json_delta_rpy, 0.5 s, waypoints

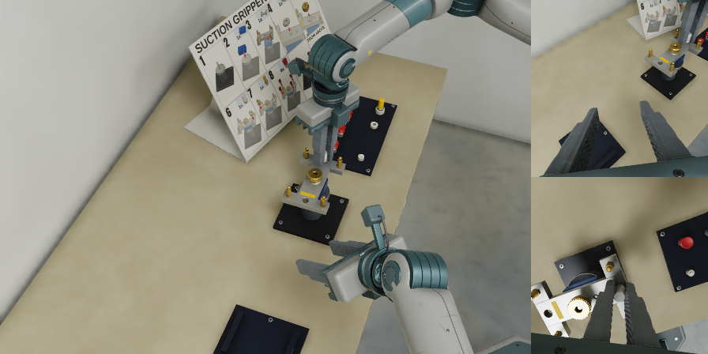R 671 -56 988, 0 0 -100, -48 -87 0, 15. L 581 264 1093, 60 -42 -68, -57 -82 0, 58. Base. Camera 428 942 2062, 23 -63 -75, -94 -35 1

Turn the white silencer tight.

{"right": {"position": {"x": -0.4, "y": -0.6, "z": 0.1}, "rotation": {"roll": -0.1, "pitch": 0.0, "yaw": -56.7}, "grip": 0.00}, "left": {"position": {"x": -0.1, "y": -0.2, "z": 0.2}, "rotation": {"roll": 0.1, "pitch": 0.0, "yaw": 0.0}}, "base": {"forward": -0.1, "left": -0.1, "turn_left": 0.0}}
